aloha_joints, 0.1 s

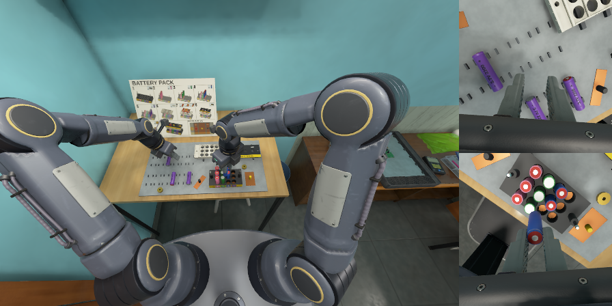R joints -32 37 -1 105 -17 49 1, 396 -1 157, -3 6 -100, 67 -74 -7, 17. L joints 16 35 7 101 -12 35 -33, 501 237 97, 15 -26 -95, -51 -85 15, 26. Torso joints 538. Base. Camera 46 -1 742, 59 -2 -81, -3 -100 0
[0.287, 0.619, 0.122, 1.754, -0.210, 0.615, -0.575, 0.23, -0.557, 0.653, -0.018, 1.827, -0.292, 0.854, 0.023, 0.15, 0.538, 0.000, 0.000, 0.000]

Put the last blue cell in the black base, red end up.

[0.117, 0.709, -0.088, 1.632, -0.258, 0.686, -0.236, 0.23, -0.597, 0.649, -0.041, 1.845, -0.355, 0.864, 0.030, 0.00, 0.538, 0.000, 0.000, 0.000]
